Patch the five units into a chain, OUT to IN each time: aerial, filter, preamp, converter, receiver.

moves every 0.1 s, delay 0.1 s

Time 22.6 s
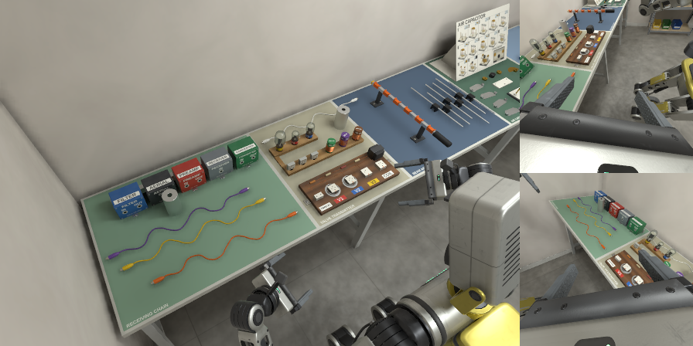C552 R609714406414547518501465594110e694747415 L529729340559548565560528425110e523752259

hold
B502500504
B509500516
B518500532
R498501501 L499501500 B526501546
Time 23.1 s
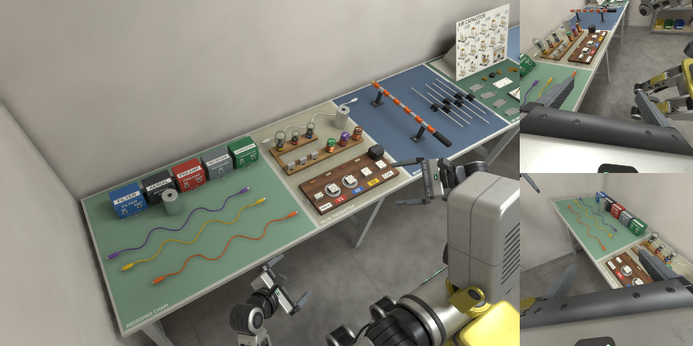C552 R605714407413547516498464593110e691747417 L527729339557548567563528427110e523752258

B533502557
B537502566
R499500500 L499500500 B540503571
B540503571
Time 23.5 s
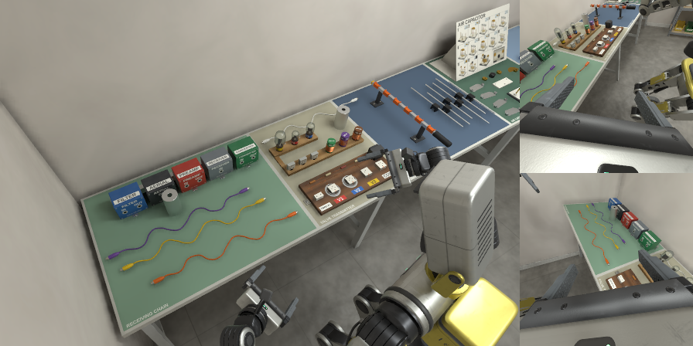C552 R579714412412547500481465592110e665747436 L515729331544548576575528440110e526752252

B538502568
B534502561
B528502551
B521501538
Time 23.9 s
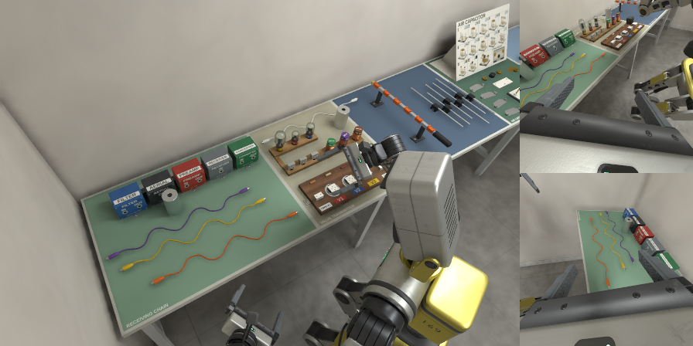C552 R548714412414547481462465585110e623746456 L503729319527548584586528457110e531752243

L501500500 B512500523
L501500501 B506500506
R502499501 L501500501 B511500488
R501500501 B525499469
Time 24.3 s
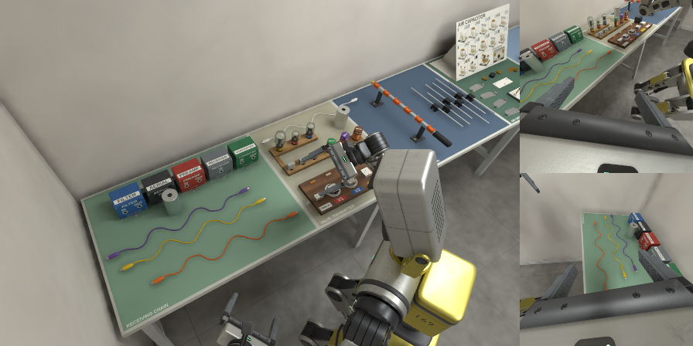C552 R543714412415547478459465584110e615746458 L501729318523548585587528460110e532752242

L498500503 B541498454
B551498443
R500501501 B556497438
B554497439
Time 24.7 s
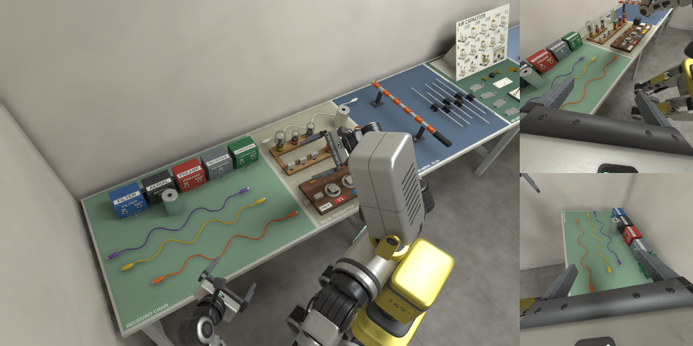C552 R540714432412547491471465589110e618747466 L484729345535548580581528448110e509752261

R501500501 L500500501 B547498448
B534499461
R500499498 L501500498 B519499479
hold
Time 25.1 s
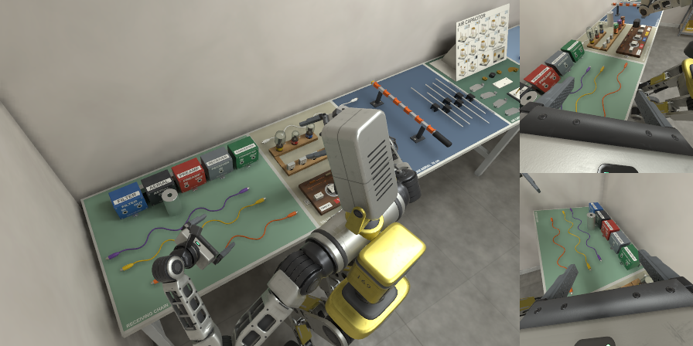C552 R540714453412547503484465592110e622747475 L472729374547548574572527437110e481751291

R500499498 L501499497
hold
hold
hold
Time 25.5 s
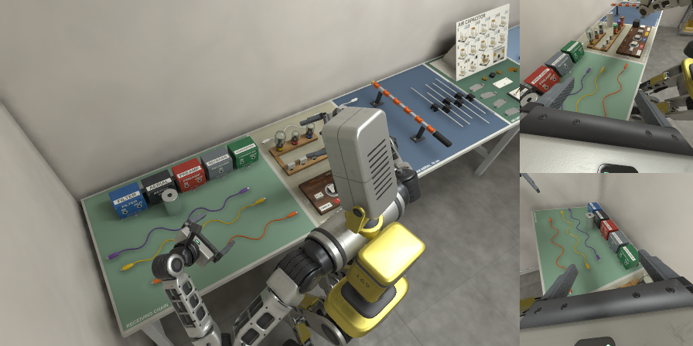C552 R540714452412547503485465592110e623747476 L472729374547548574572528437110e480752293

hold
L495502512503497505476
L490504525506495510500
L487505533507494514500
L485505535508493515500
